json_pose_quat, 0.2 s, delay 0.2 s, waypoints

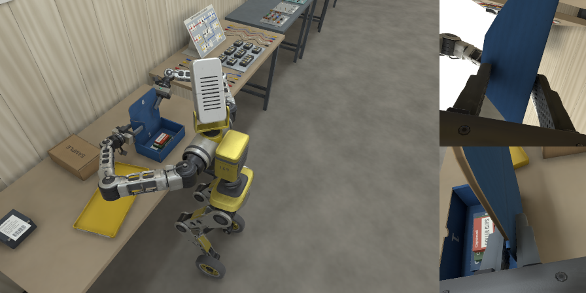R 477 -184 190, 2 85 -53, 100 -3 0, 9. L 475 -8 185, -6 -99 -14, 100 -6 0, 48. Base. Camera -345 850 1199, 26 -65 -72, -92 -40 3
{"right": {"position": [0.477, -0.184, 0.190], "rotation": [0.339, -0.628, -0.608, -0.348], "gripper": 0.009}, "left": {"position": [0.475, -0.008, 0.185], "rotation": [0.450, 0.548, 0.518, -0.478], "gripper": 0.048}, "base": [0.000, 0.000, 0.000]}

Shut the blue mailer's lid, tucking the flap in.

{"right": {"position": [0.477, -0.182, 0.190], "rotation": [0.334, -0.629, -0.612, -0.344], "gripper": 0.005}, "left": {"position": [0.484, -0.029, 0.185], "rotation": [0.477, 0.524, 0.498, -0.501], "gripper": 0.010}}
